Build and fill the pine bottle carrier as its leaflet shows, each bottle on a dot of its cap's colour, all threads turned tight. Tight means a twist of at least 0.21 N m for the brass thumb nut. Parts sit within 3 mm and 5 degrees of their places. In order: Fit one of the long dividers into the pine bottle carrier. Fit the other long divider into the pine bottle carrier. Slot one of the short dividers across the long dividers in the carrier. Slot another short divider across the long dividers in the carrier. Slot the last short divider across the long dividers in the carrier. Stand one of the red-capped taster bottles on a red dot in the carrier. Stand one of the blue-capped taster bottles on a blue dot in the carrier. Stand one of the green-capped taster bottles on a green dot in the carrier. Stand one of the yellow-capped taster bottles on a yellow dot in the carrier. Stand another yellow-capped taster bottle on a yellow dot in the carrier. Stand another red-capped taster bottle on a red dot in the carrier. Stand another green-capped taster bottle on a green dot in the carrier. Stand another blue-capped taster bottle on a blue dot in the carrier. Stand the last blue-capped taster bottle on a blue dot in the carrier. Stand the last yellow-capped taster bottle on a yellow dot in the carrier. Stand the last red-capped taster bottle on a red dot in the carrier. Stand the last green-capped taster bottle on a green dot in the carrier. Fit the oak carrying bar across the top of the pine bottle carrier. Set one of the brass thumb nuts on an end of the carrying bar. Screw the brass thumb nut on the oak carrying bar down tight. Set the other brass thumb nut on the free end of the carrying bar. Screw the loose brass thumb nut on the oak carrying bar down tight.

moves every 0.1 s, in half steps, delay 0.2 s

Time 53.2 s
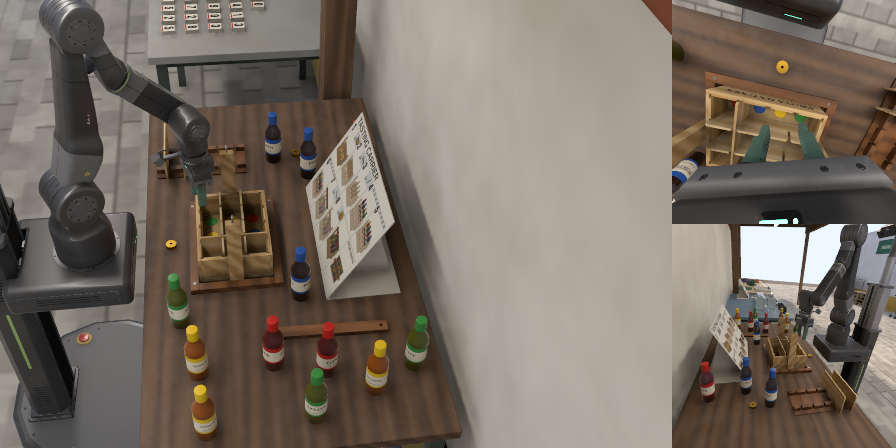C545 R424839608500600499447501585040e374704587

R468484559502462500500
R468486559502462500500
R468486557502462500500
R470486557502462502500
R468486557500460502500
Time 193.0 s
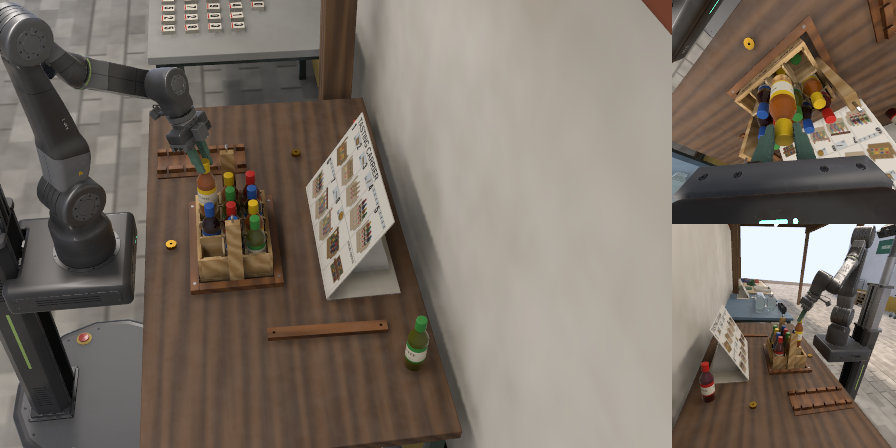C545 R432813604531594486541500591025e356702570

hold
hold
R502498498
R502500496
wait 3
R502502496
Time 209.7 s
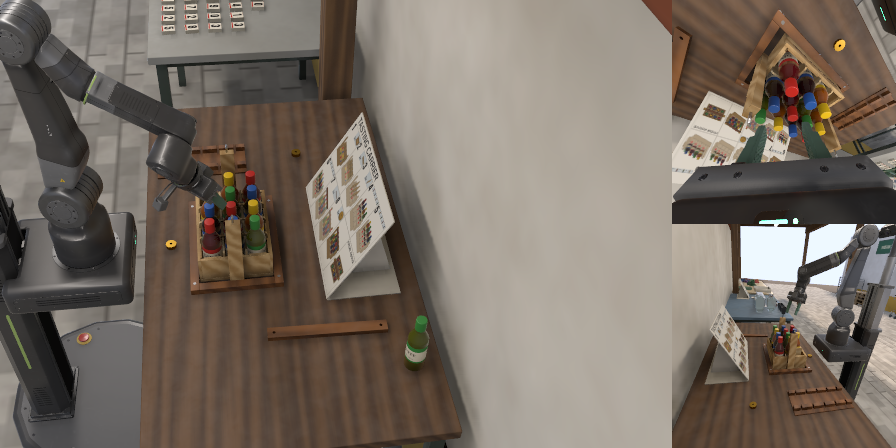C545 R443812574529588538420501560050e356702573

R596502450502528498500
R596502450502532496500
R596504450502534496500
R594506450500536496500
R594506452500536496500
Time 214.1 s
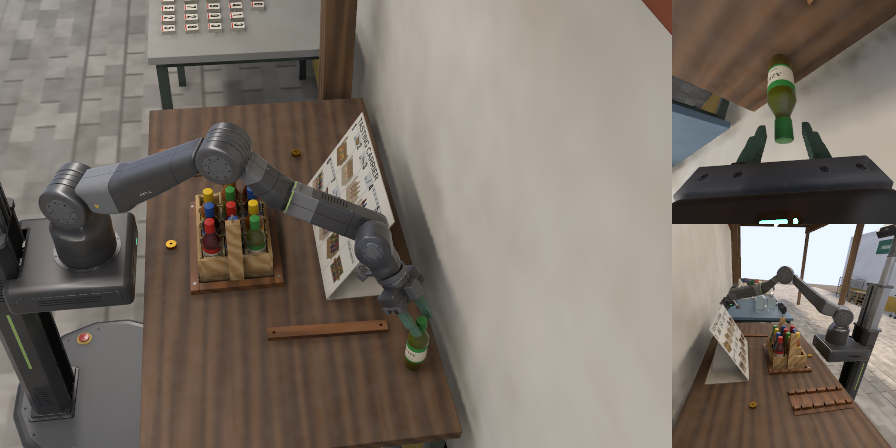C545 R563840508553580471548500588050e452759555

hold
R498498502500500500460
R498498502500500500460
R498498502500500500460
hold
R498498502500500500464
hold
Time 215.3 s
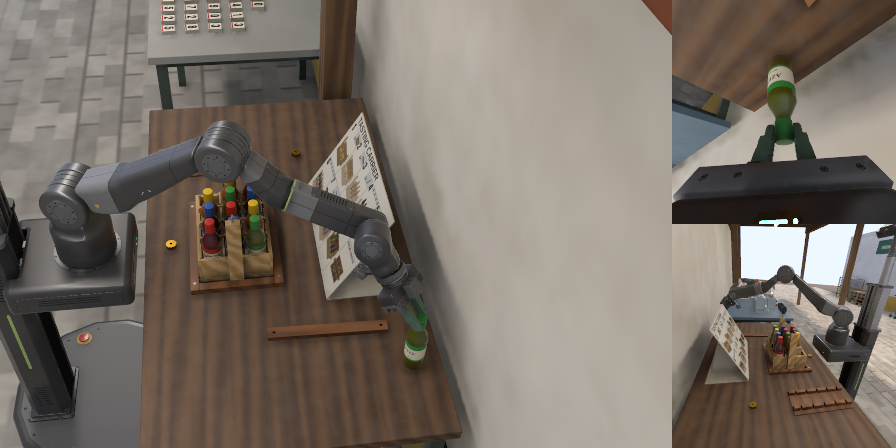C545 R562835508553580471548500588025e450755556

R417444544
R410452549
R410456555
R410456557
R411454559
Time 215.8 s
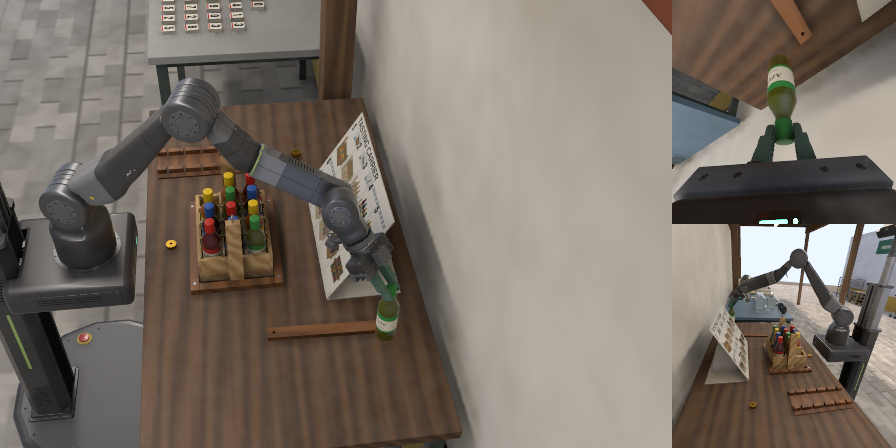C545 R541821520553580471548500588025e432732563

R413454561
R417456564
R417456566
R419456566
R418456568
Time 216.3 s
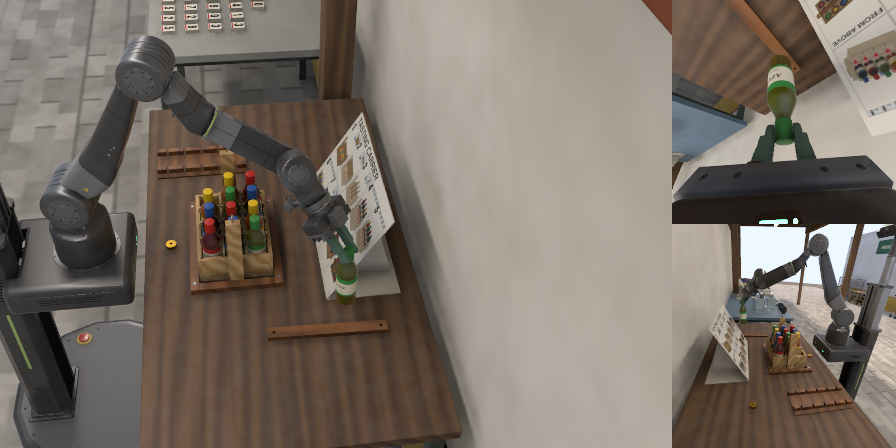C545 R519811535553580471548500588025e414718569

R420456570
R422454570
R422456570
R424456572
R426456573
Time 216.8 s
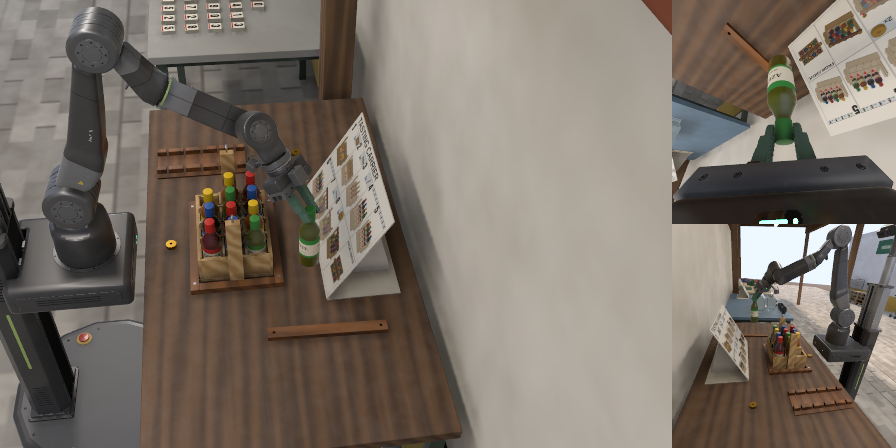C545 R495798555553580471548500588025e385705576

R426458573
R426470575
R426484575
R424494576
R421496578
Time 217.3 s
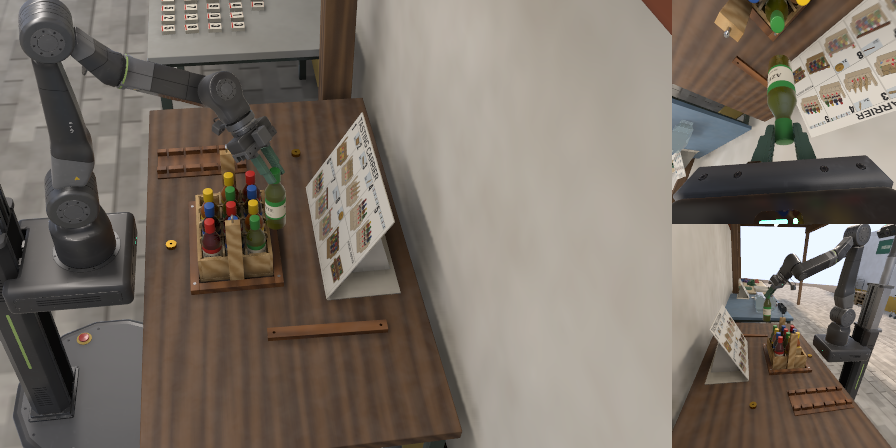C545 R477790574553580471548500588025e367702576

R421496580
R421498580
R421500578
R419498578
R419500578
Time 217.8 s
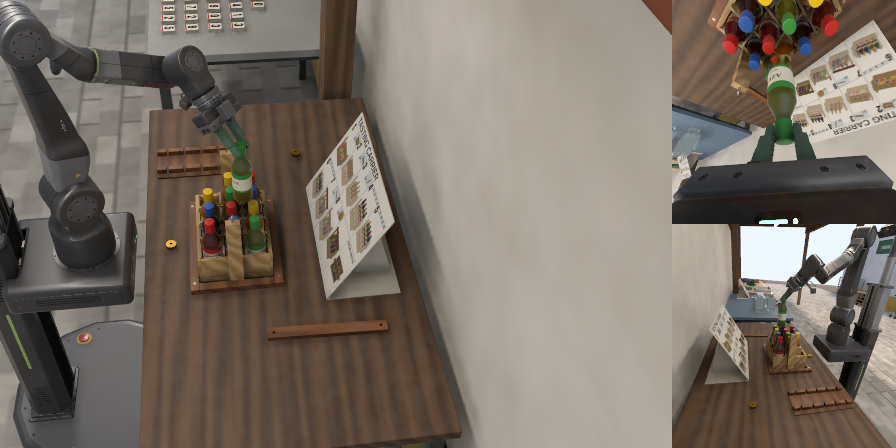C545 R452790597553579471548500588025e354702569

R420502576
R429514565
R442532552
R464556532
R484572516
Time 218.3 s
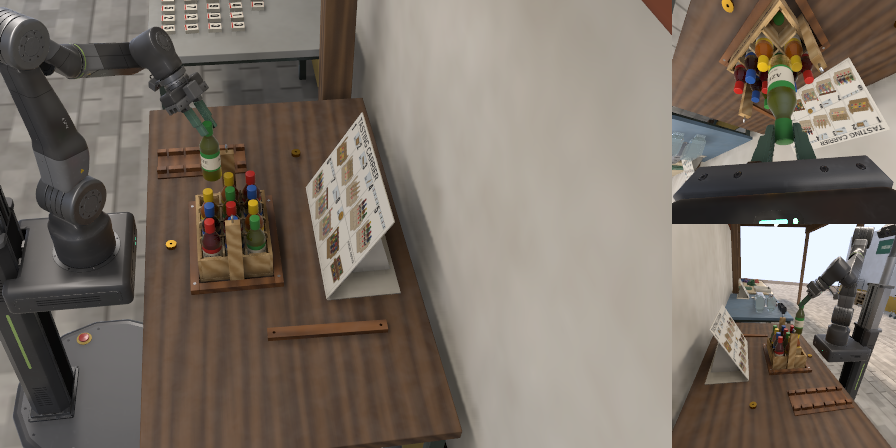C545 R432793615553579471548500588025e356702568

R495576506
R498566502
R498544500
R500524500
R500510500
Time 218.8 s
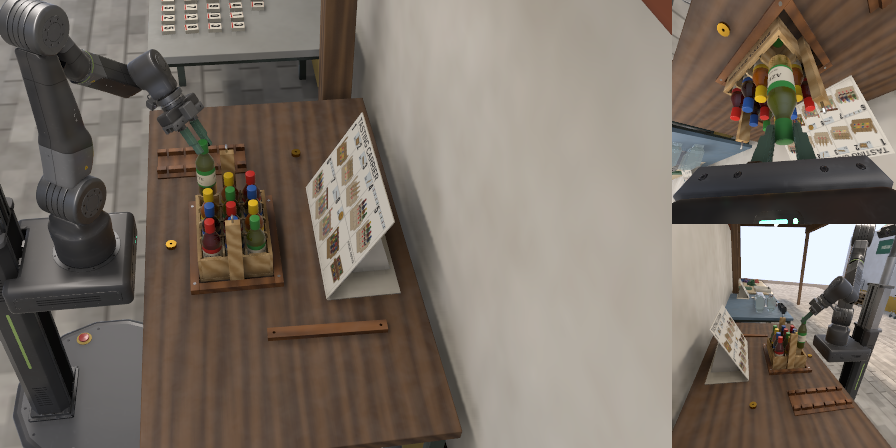C545 R430811618553580471548500588025e362702580

hold
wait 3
R500498498
R502500496
hold
hold
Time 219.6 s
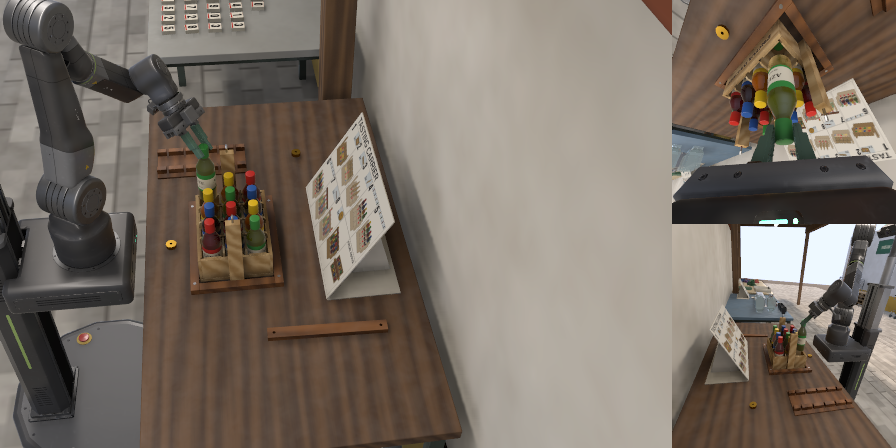C545 R430813618553580471548500588025e362702582

hold
R500504496
R503510492
R503516494
R500520498
R500532498
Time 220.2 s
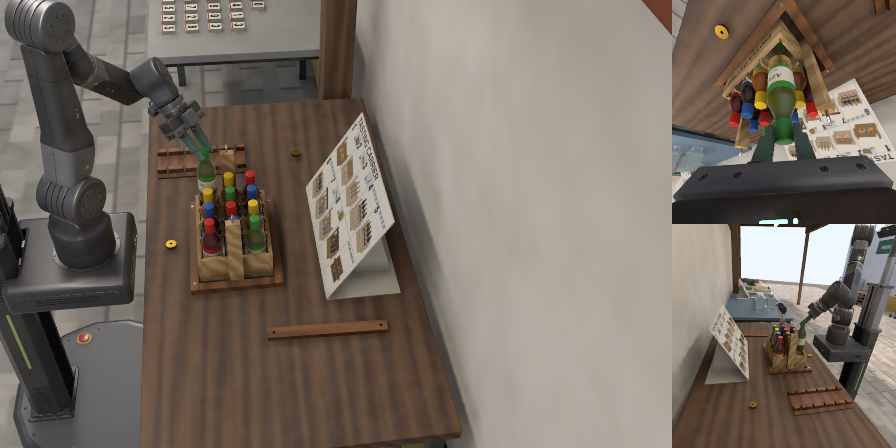C545 R431815617553580471548500588025e363702583

R500544498
R500554500
R498560500
R498556498
R498546498
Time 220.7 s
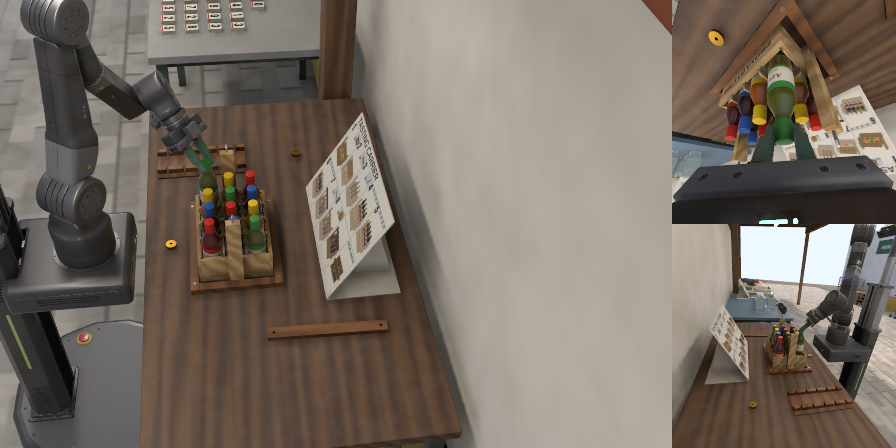C545 R431826617553580471548500588025e368704593

R498530498
R498516498
R500506498
R500500498
hold
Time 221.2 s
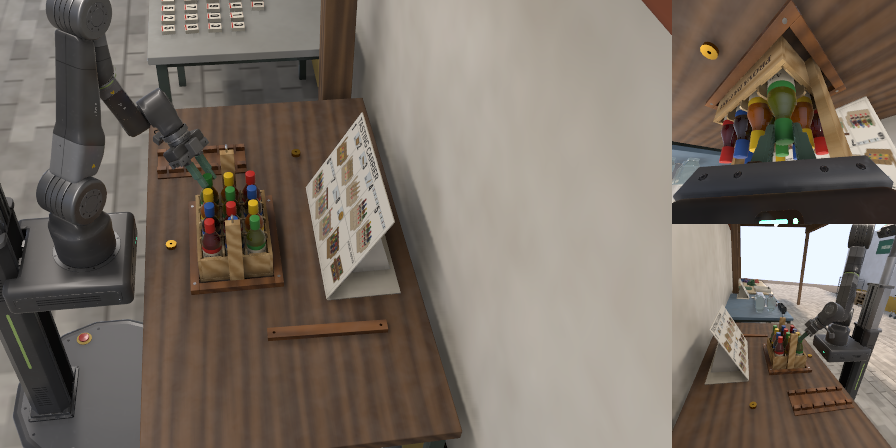C545 R431837617553580471548500588025e375708604

hold
R500502498500500500527
hold
hold
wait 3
R500486498
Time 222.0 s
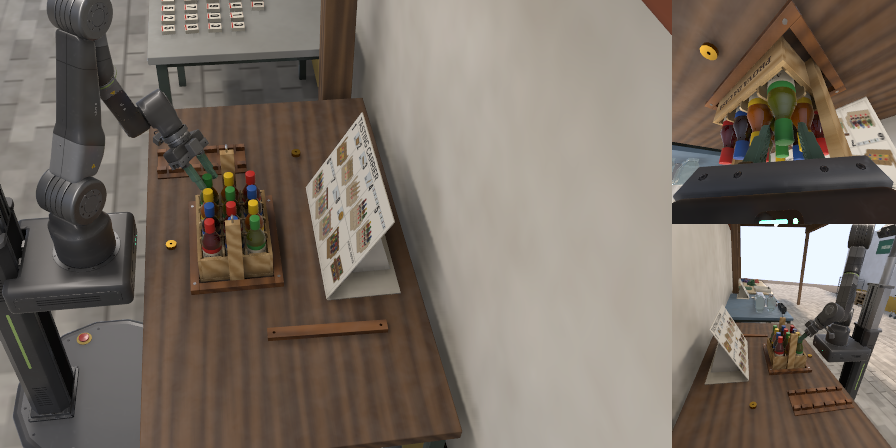C545 R431837617553580471548500588050e376708605

R500464500
R503444494
R506434485500500502500
R515440467502496504500
R530454445503492506500
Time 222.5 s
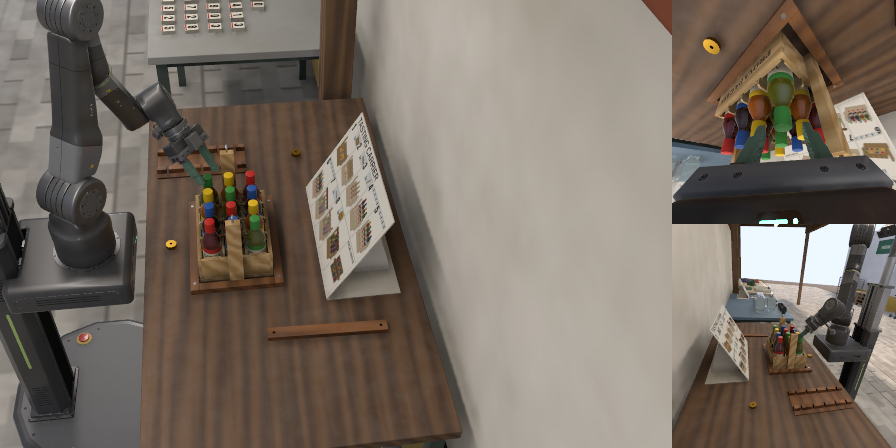C545 R431830616553580471548500588052e371706597

R540464426505490509500
R545466418505488513500
R545468416505486515500
R547468416506484515500
R547470414506482517500
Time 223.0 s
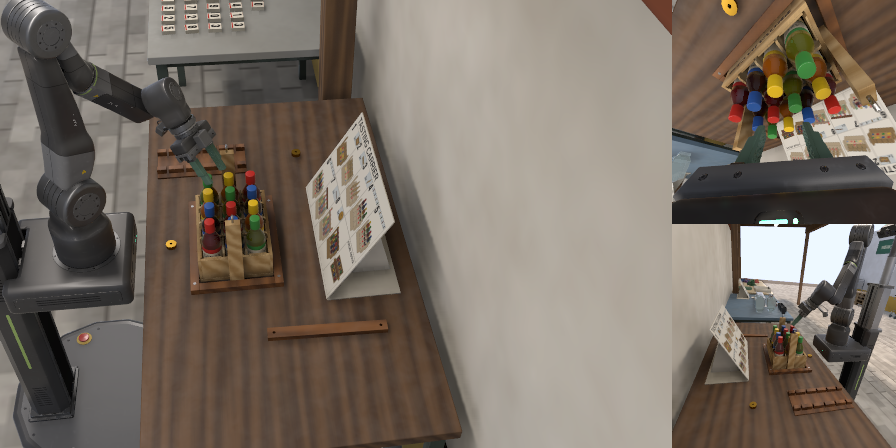C545 R441817598547586479540500592052e359702574

R545476414506480519500
R545486414504480521500
R547496412502480522500
R548502410502478522500
R548504408502478522500
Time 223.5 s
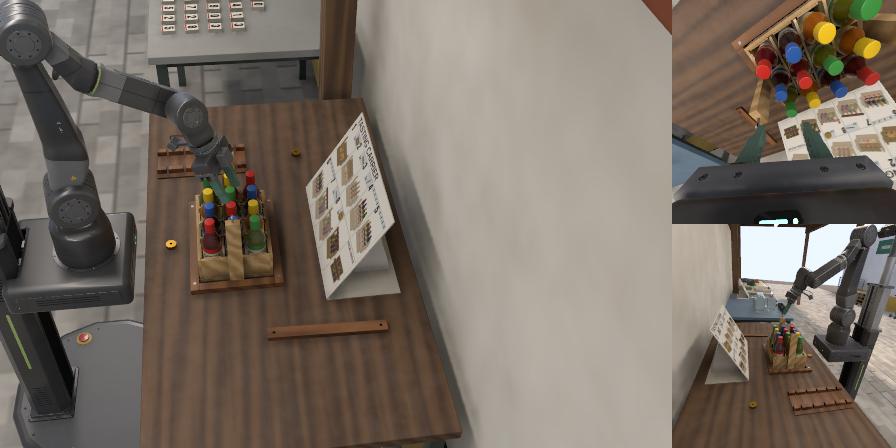C545 R452811577535593492524499597052e358702573

R543512414502482522500
R538526426500486518500
R533544435499486514500
R531562437499488514500
R531574437499488514500
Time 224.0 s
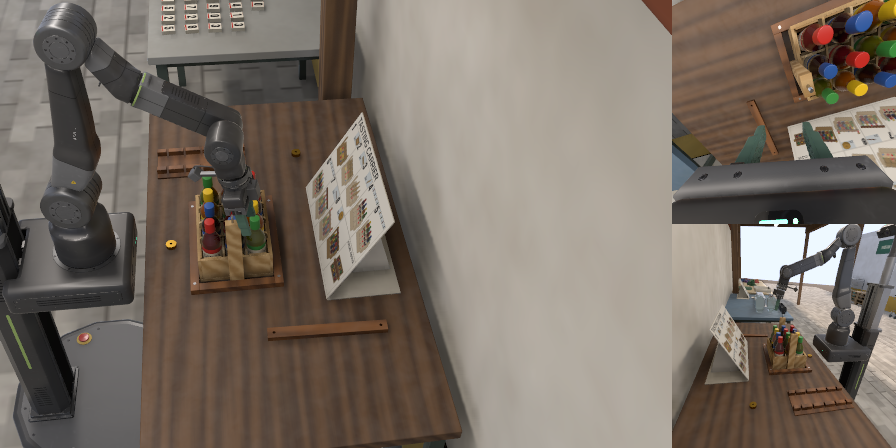C545 R464814554517599499506500600052e380704572

R531578437499488512500
R531576437499490510500
R529574439499492510500
R526568446497494508500
R518558460498496504500
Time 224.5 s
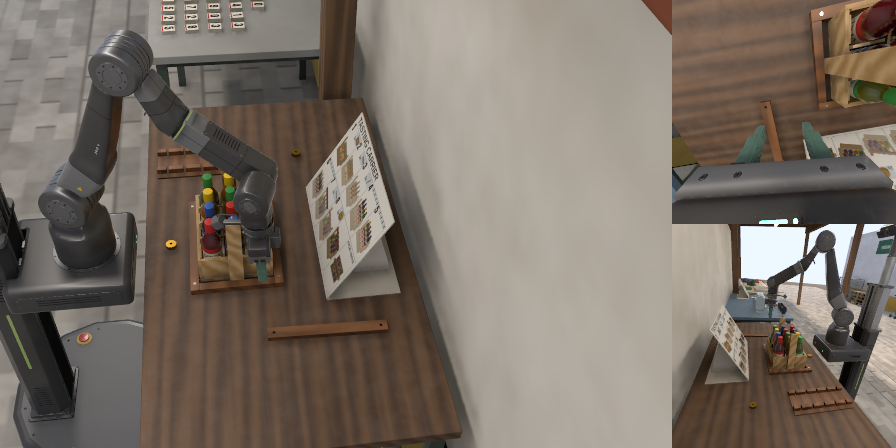C545 R474835534503600501493499600052e411717562

R511542475
R505526490
R500512498500500500500
hold
hold
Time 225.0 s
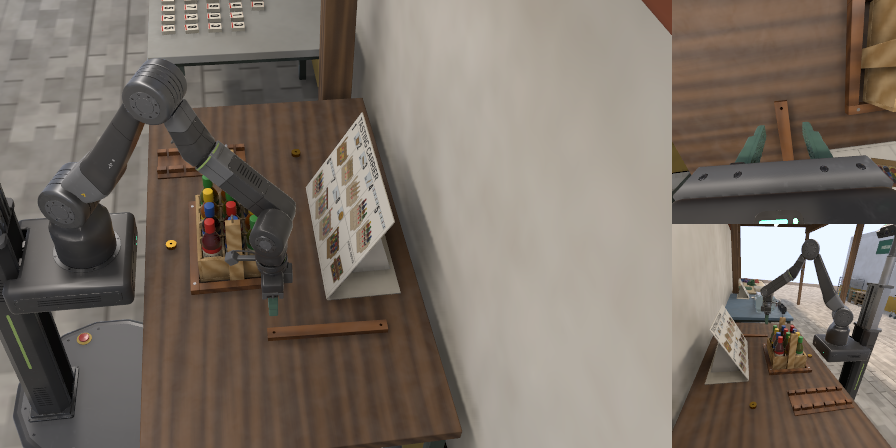C545 R478848526500600500490500600052e421724557

hold
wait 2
R496498504
hold
hold
R498498502
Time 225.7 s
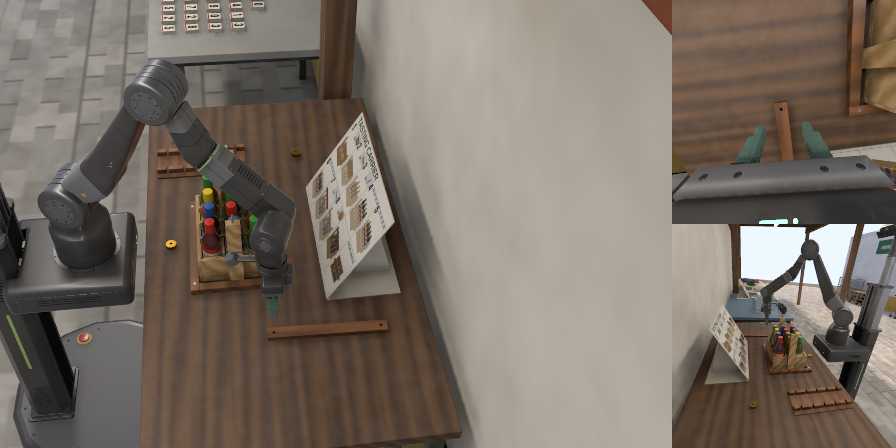C545 R478848527500600500490500600052e421723557

hold
R498502502
R504518500
R514536501500498500500
R534550502500496500500
R550558503
R554562502498496500500
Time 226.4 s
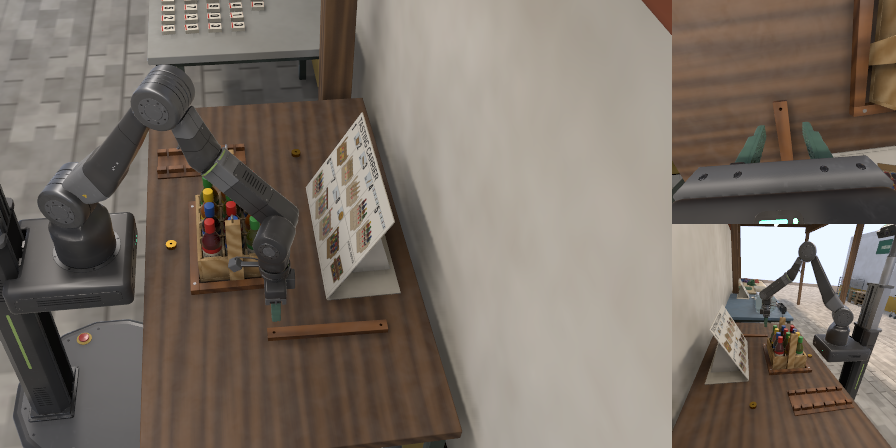C545 R482856527500600500489500599052e427729556

R550562501
R532558503500498498500
R514552501
R502536500
R498522502
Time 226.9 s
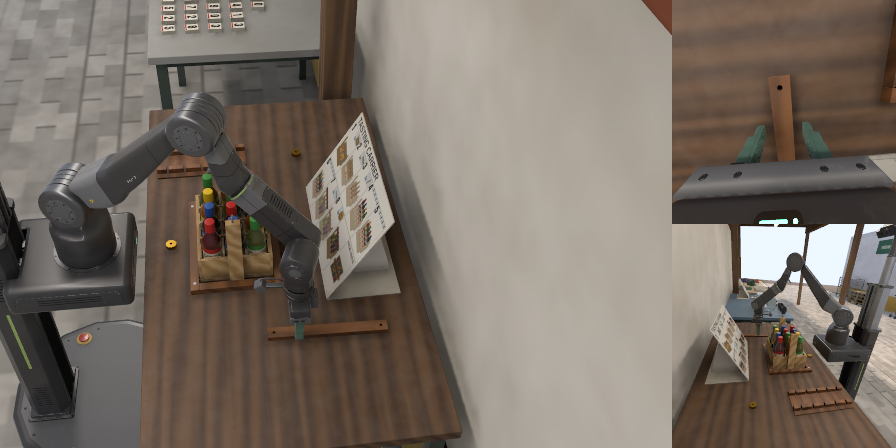C545 R493871527500600500487500599052e439741555

R498510502
hold
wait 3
R498498502500500500460
R498498502500500500460
R498498500500500500460
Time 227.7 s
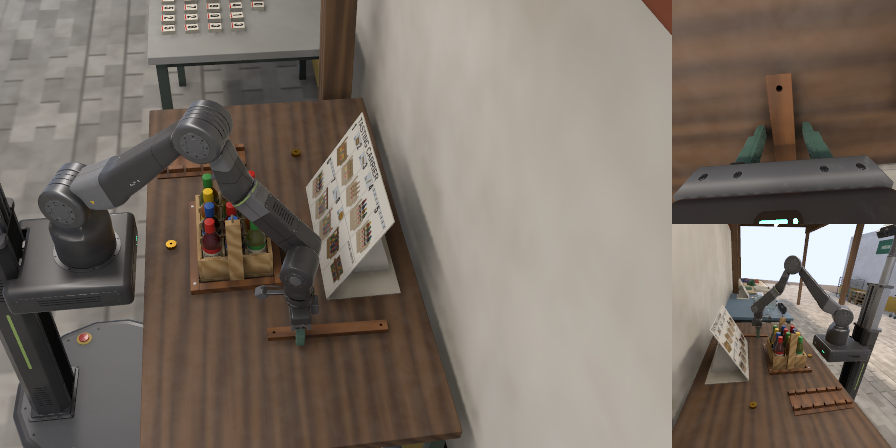C545 R493876527500600500487500599052e442745555

R498498500500500500460
hold
hold
R498486504
R495464510500502500500
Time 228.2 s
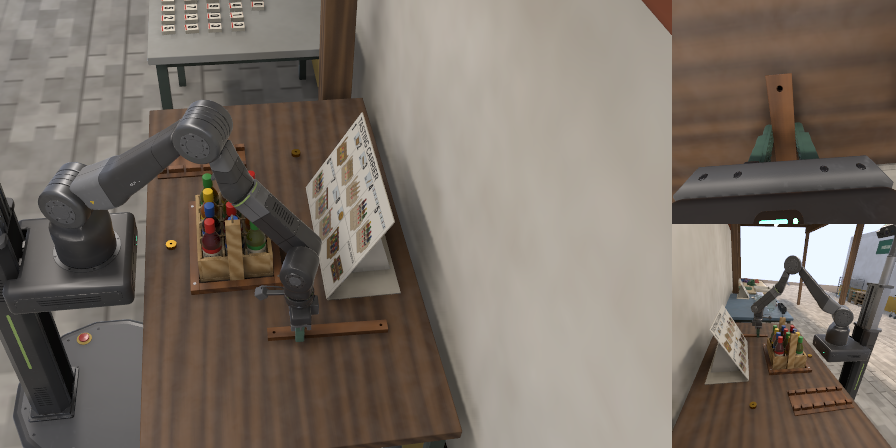C545 R493876527500600500487500599029e442745555

R490438519500504500500
R483418530500508500500
R480406540500512500500
R479402544500514500500
R479402542500516500500
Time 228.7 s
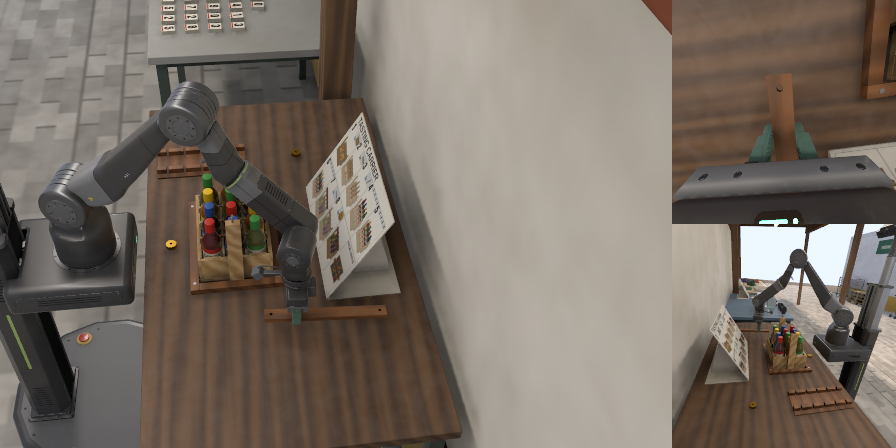C545 R491861532500600500492500600029e436736558

R479402542500516500500
R479400542500518500500
R479400544500518500500
R477404544500520500500
R477406546502524500500
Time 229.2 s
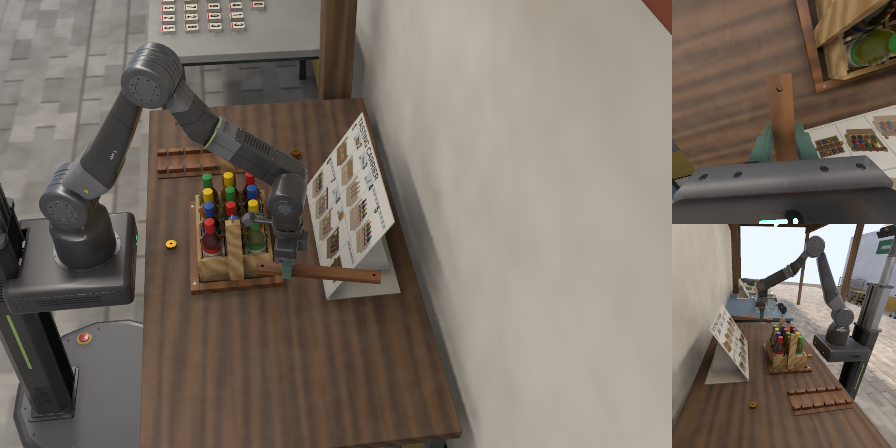C545 R485831545500600499509501600029e414717568

R477416550502526500500
R474434552500526500500
R472460555500530500500
R472482559500534500500
R471494561500536500500
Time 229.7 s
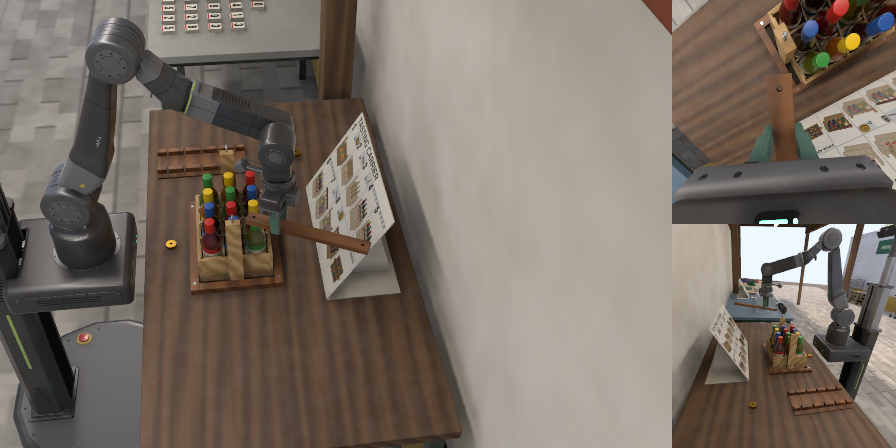C545 R478812559500600499535500594029e398710574

R469500561502536500500
R469500561502536498500
R470500559500536498500
R470498559500536500500
R471500561500536500500
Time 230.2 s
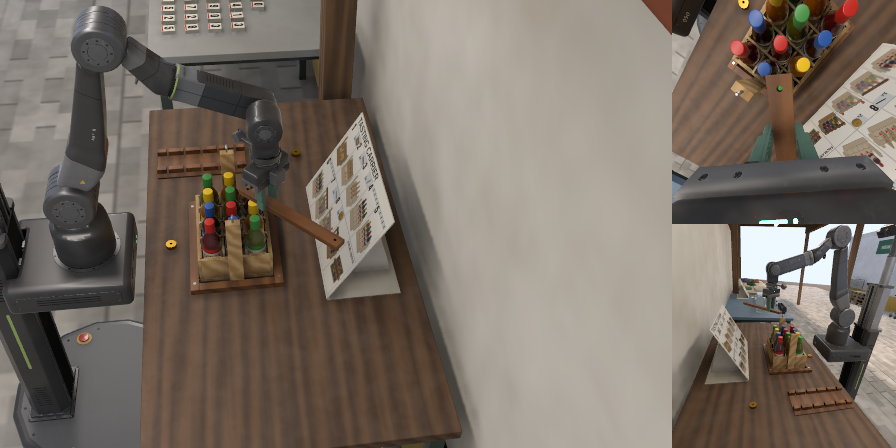C545 R471811576500600499565500576029e390707578

R469500563500536500500
R469500563502536500500
R467500565502536500500
R467500569500536500500
R462500574500536500500
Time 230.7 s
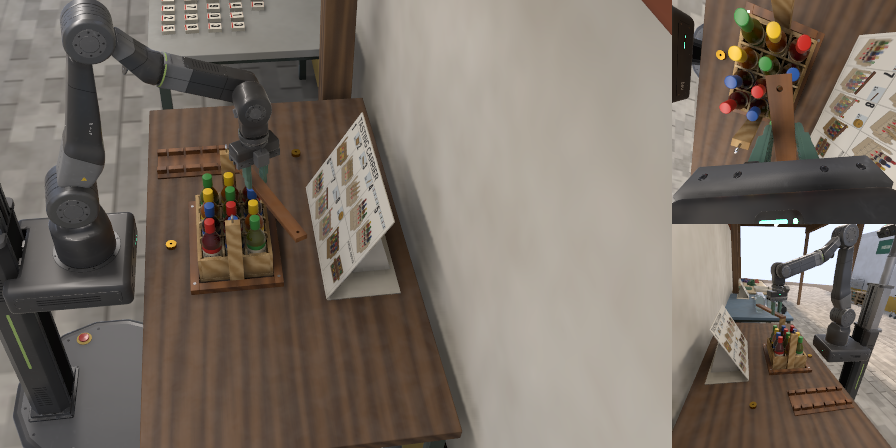C545 R463812591500600500585500552029e385706581

R461500580502536500500
R462500578502532500500
R467502567500524500500
R477504548500514500500
R487508525502508500500
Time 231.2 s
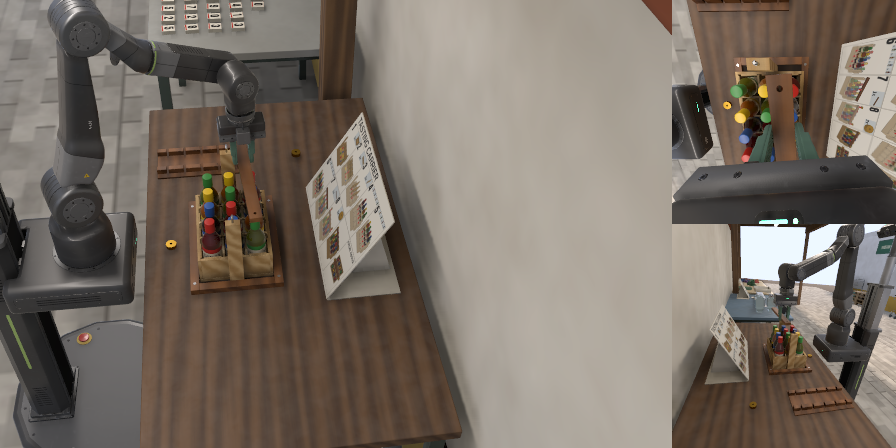C545 R454812613500600500598500522029e380705586

R495508508
hold
R498500500
hold
R498498498498500500500
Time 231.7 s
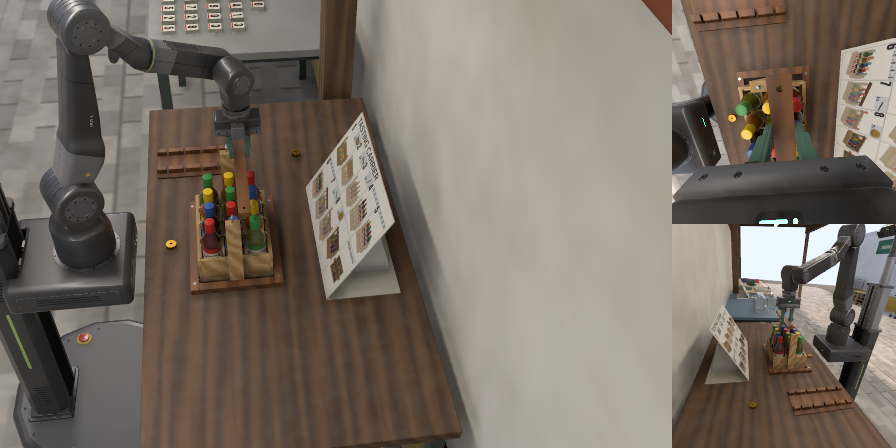C545 R451814618500600500599500517029e380705588

hold
hold
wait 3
R500500496
hold
hold
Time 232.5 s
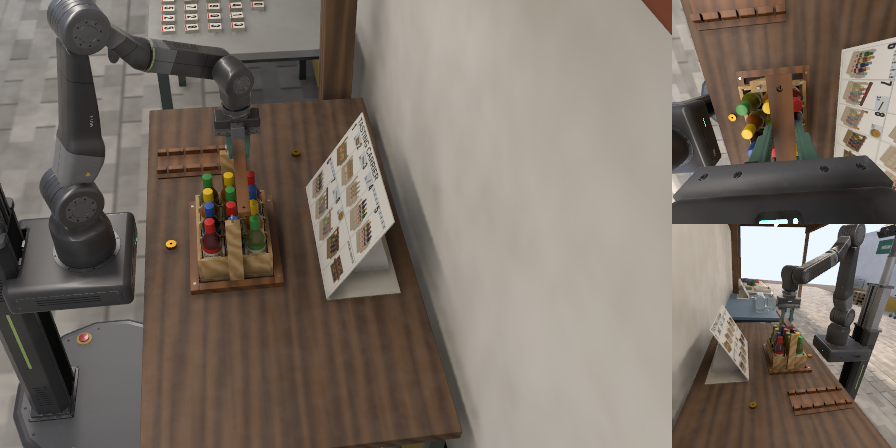C545 R451814618500600500599500517029e380705588

hold
R496498498
R492498497
R488498497
R486498497
R486498497
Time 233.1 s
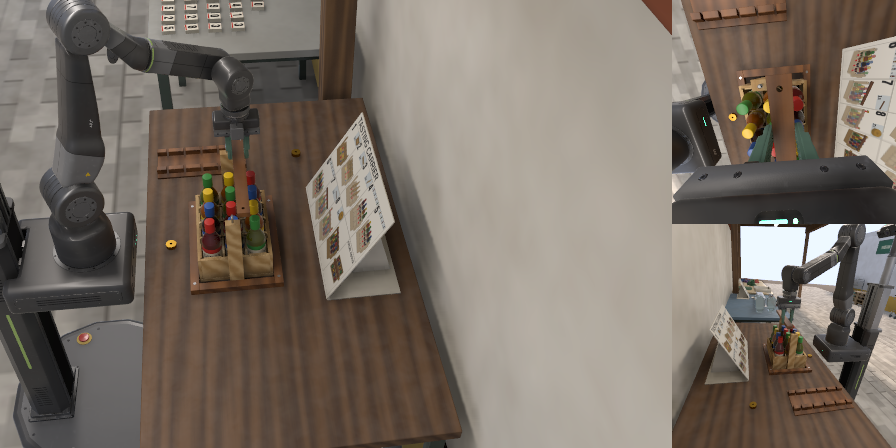C545 R450814617500600500599500517029e379705587

R488500499
R488500499
R488498497
R488498497
R488500497
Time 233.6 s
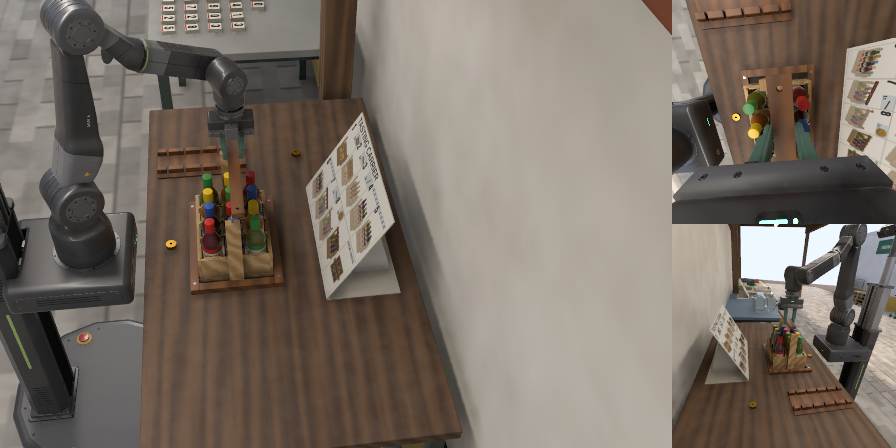C545 R447814617500600500599500517029e376704586

R488500497
R490500499
R492500499
R494502497
R496504498
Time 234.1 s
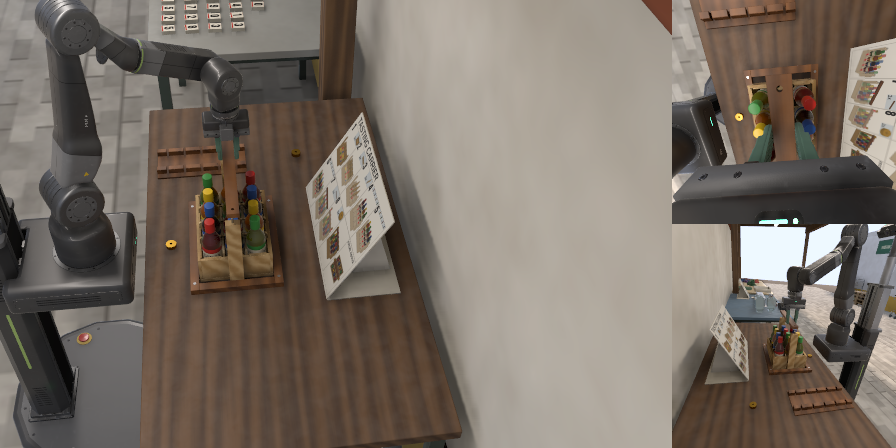C545 R444814616500600500599500517029e375704585

R498508498
R498510498
R498510498
R498510500
R498514500
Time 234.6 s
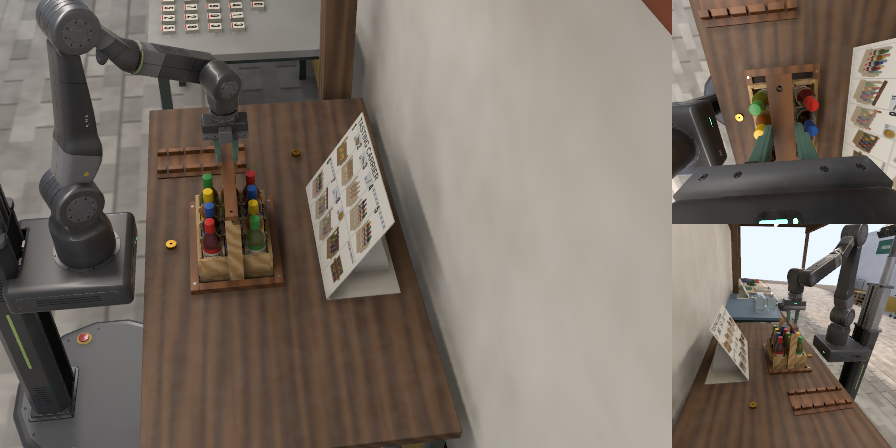C545 R444816616500600500599500517029e375704585

R500500500
hold
hold
R498498498
hold
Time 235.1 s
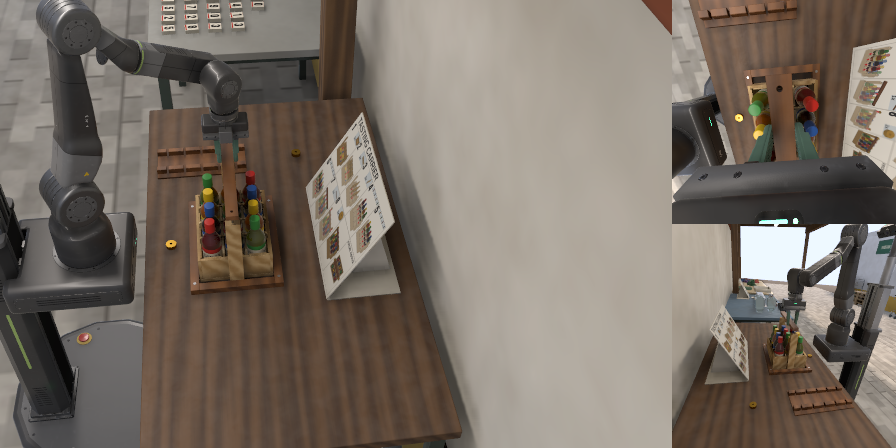C545 R444816616500600500599500517029e375704585

hold
R500490498
R502482498
R512486501
R522496502
R528500503500500498500
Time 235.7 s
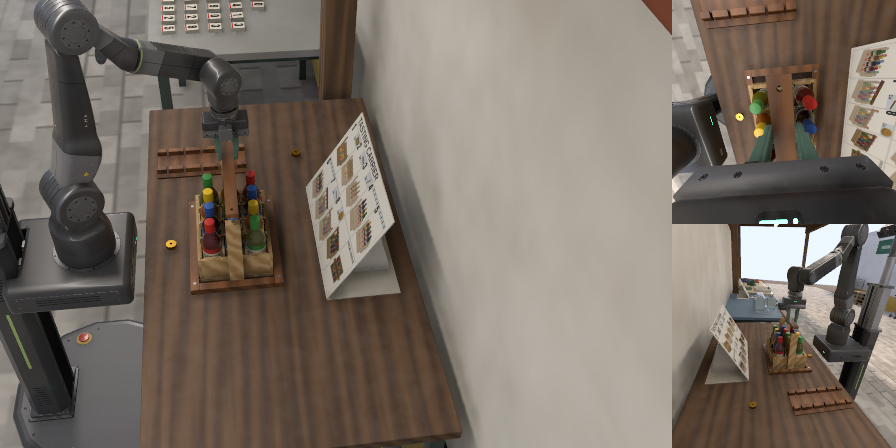C545 R445814616500600500599500517029e375704585

R526500503
R518498502
R512498501
hold
hold
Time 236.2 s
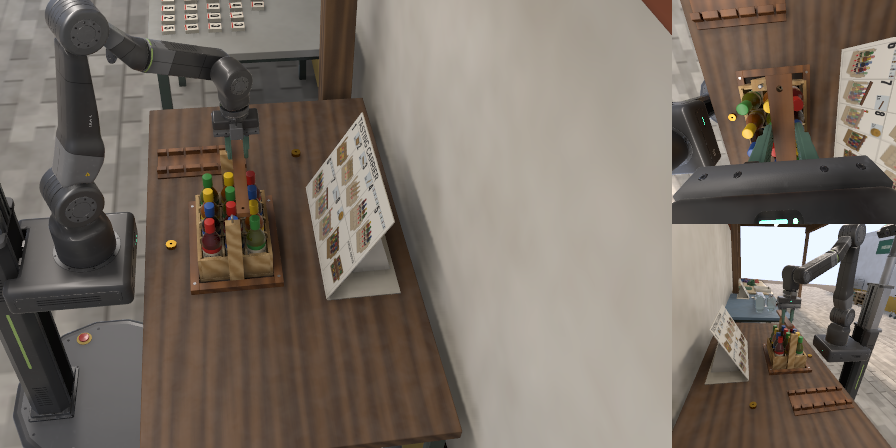C545 R451814617500600500599500517029e379705587

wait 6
R492498499
R488498499
R486500497
R488500497
R488498499
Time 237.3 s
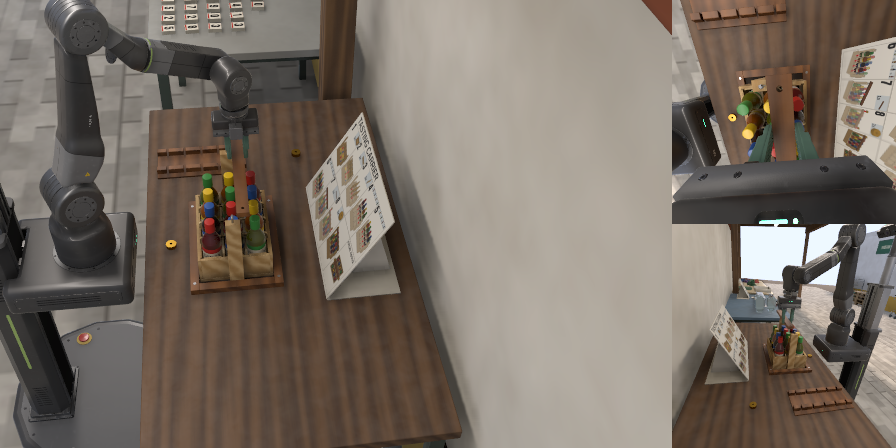C545 R450814617501600500599499517029e378705587

R488498499
R488500499500500502500
R488500499
R486500497
R486498497
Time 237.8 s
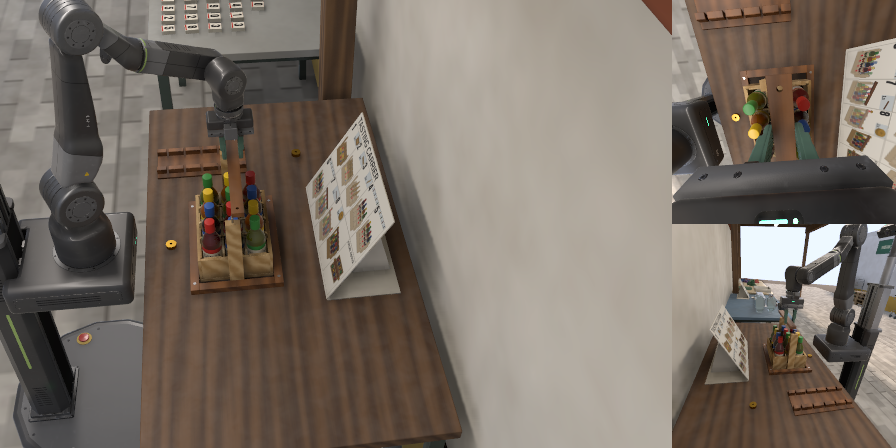C545 R447814617500600500599500517029e376704586

R490500499
R492502499
R494504497
R496504498
R498506498
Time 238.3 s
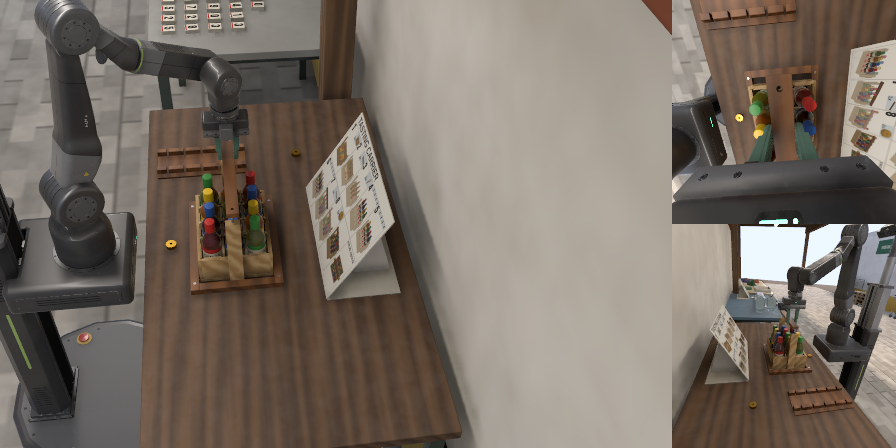C545 R444815617500600500599500517029e375704585

R498508498
R498510498
R500510500
R500510500
R498510498
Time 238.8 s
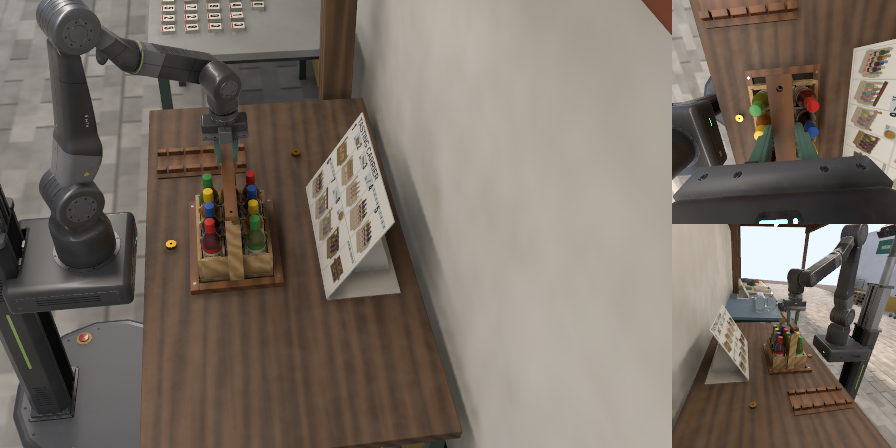C545 R444817616500600500599500517029e376704586

R498510498
R500510498
R500510500
R498510500
R498510498
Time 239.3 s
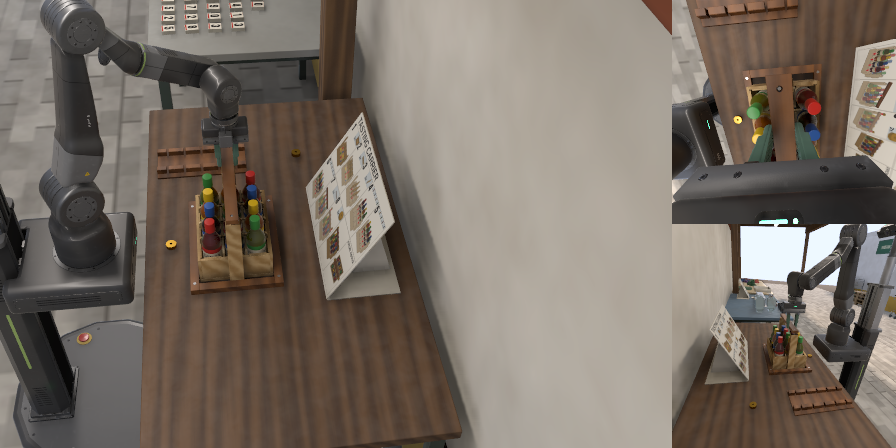C545 R444820617500600500599500517029e377705587

R500508498
hold
hold
R500498500
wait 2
R498500498
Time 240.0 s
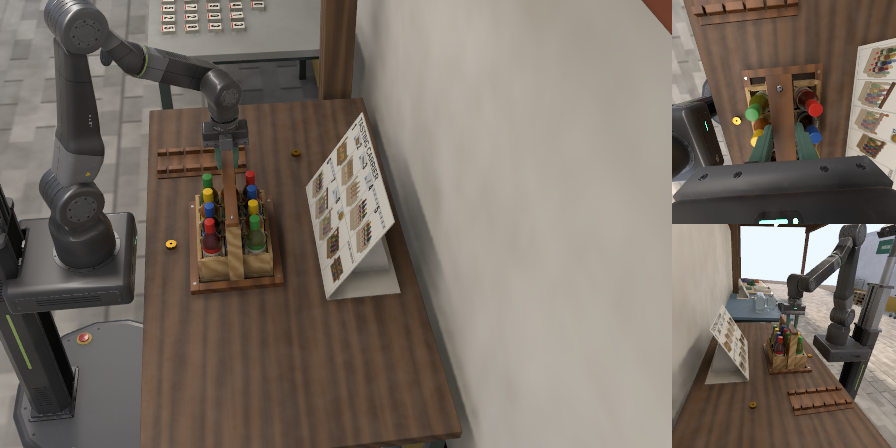C545 R444822617500600500599500517029e378705588

R498500498500500500521
hold
hold
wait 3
R500490500
R500470500
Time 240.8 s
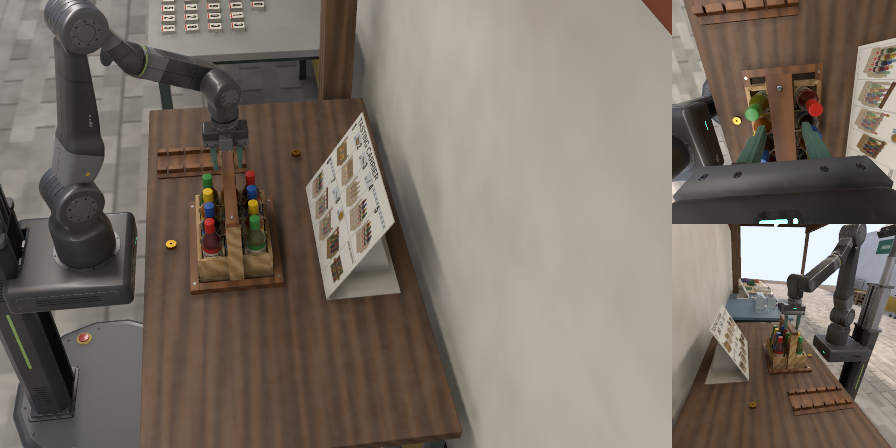C545 R444822616500600500599500517050e378705588

R503452508500496500500
R510448523500492500500
R522458542500486500500
R534480564500476500500
R538498574500468500500
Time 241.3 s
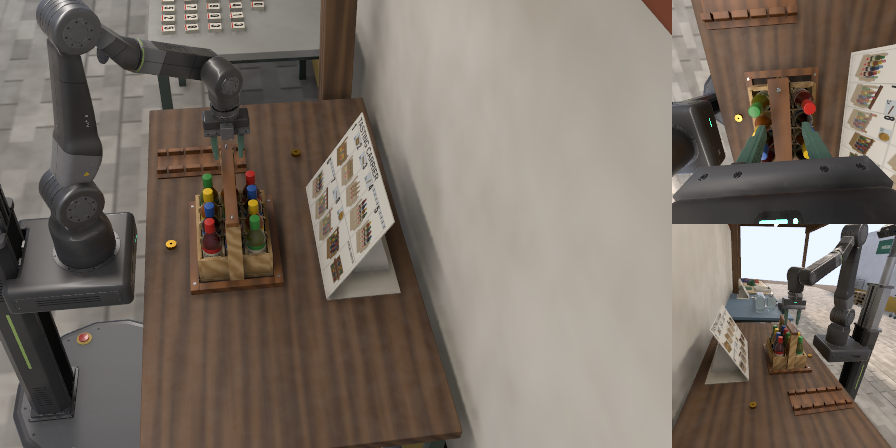C545 R445813619500600500598500520050e375704586

R538506576500464500500
R535508570502464500500
R533514566502462500500
R532524564502462498500
R530534561502462498500
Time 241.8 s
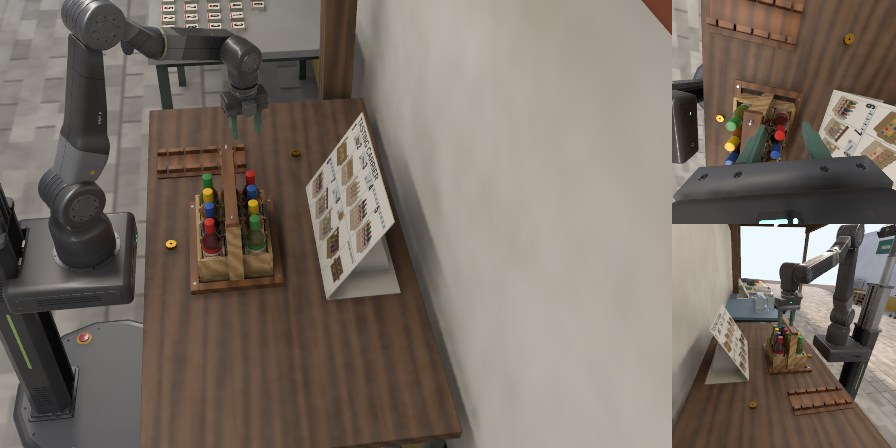C545 R456812640499600500586501550050e388710600

R530542557500462500500
R530546557500464500500
R528548557502464500500
R528548557502462498500
R530550559502462498500
